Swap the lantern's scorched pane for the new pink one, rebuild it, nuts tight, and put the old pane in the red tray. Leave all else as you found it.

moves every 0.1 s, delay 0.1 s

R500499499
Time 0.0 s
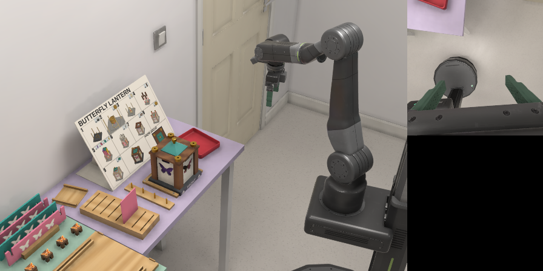C536 R573784711500600500533500595110e613684638

R494498492
R485496482
R476494471
R468492463
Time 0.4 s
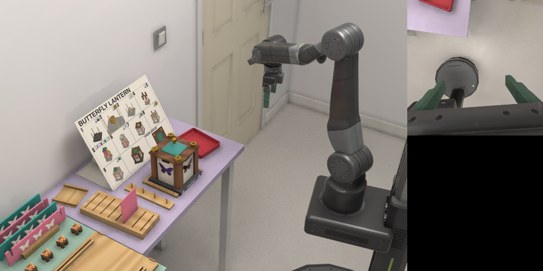C536 R569783706500600500533500594110e613684636

R464491458
R463491457
R463491458
R463491459
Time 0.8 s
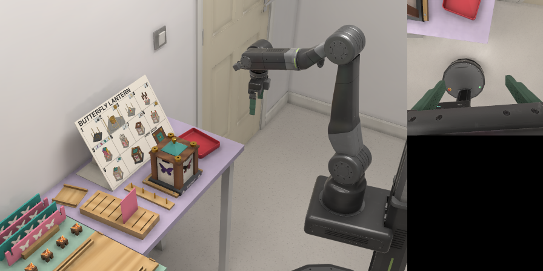C536 R553779688501600500533499594110e613683629

R468492465
R477494474
R487497484
hold
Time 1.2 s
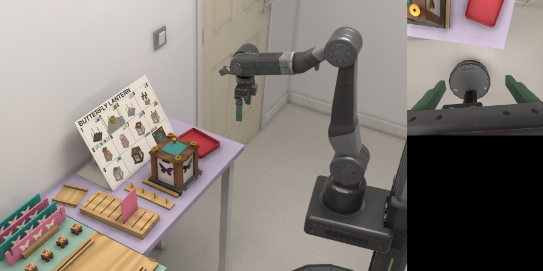C536 R541776674501600500533499594110e611682625

R500499499
hold
hold
hold
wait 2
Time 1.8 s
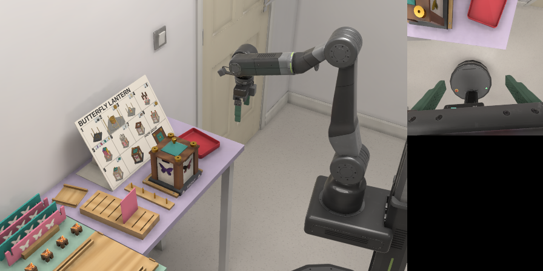C536 R540776673500600500533500594110e611682624

hold
B501501500
B504505498
B509512495
B516520492
B522528489
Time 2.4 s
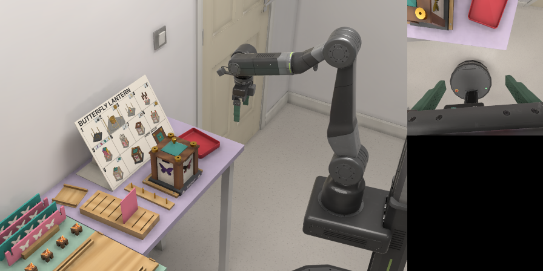C536 R539776673500600500533500594110e608682623

B527535486
B532541483
B536545481
B539549480
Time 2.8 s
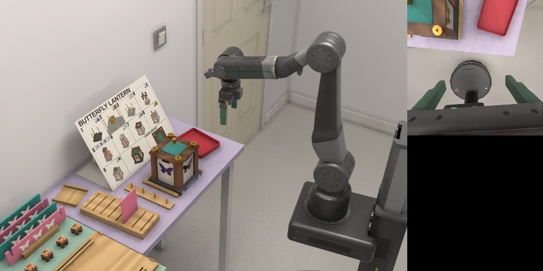C536 R526776667500600500537500593110e593682614

B541551479
B541552479
B541552479
B540550480
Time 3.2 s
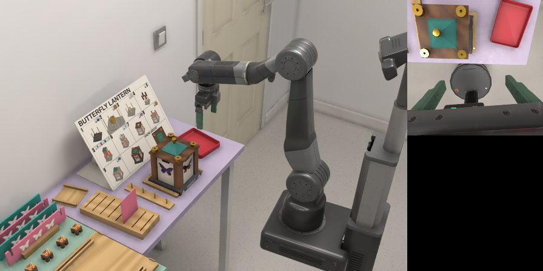C536 R505776659500600500543500590110e569682603

B538547481
B534543482
R502499500 B530538484
B525532487
